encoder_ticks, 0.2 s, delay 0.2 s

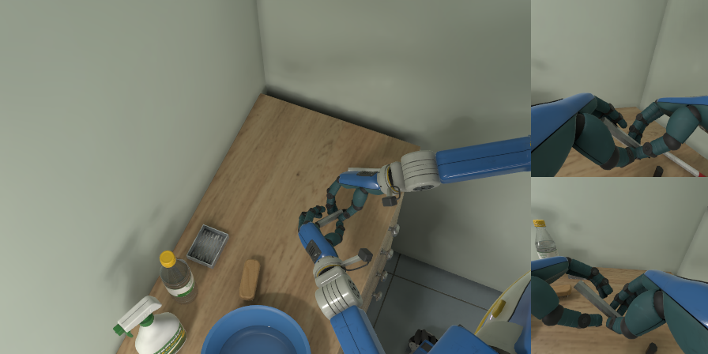R joints 19 38 -49 98 24 -34 70, 524 -54 902, 0 58 -82, 100 -1 0, 10, tips 15 35 124, 23 60 125, 6 61 125. L joints -3 6 -25 91 29 -19 34, 524 -23 915, 25 -79 -56, -97 -20 -15, 33, tips 15 -23 124, 24 -71 126, 6 -70 125. Torso joints 787. Base. Camera 119 457 2247, 38 -30 -87, -71 -70 -7
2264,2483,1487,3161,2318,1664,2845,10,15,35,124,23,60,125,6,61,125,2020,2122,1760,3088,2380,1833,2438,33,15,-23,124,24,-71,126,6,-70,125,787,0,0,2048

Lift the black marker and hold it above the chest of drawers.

2264,2484,1487,3161,2318,1665,2845,0,16,45,121,23,56,124,6,56,123,2021,2126,1759,3087,2384,1834,2439,33,15,-23,124,24,-70,126,6,-71,125,787,0,0,2048
